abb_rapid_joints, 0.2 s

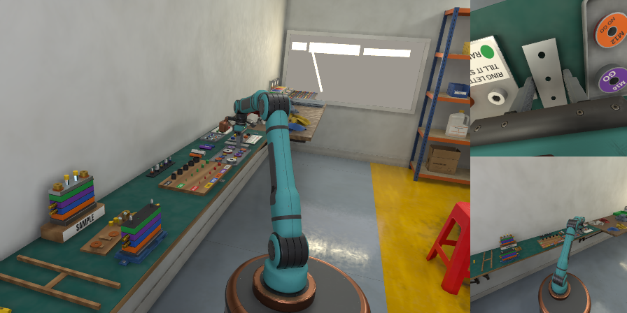R joints 82 27 79 0 74 -59, 182 -842 814, 0 0 -100, 39 92 0, 48. Base. Camera 435 1218 1442, -11 -94 -32, -99 9 6
MoveAbsJ [81.8,26.8,79.3,0.0,73.8,-58.7], vmax, fine, tool0;
g_MoveTo 48.2;
Set_base [0.0,0.0,0.0];

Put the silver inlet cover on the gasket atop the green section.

MoveAbsJ [81.7,26.7,79.4,-0.1,73.9,-58.6], vmax, fine, tool0;
g_MoveTo 33.8;
Set_base [-0.1,-0.1,0.0];
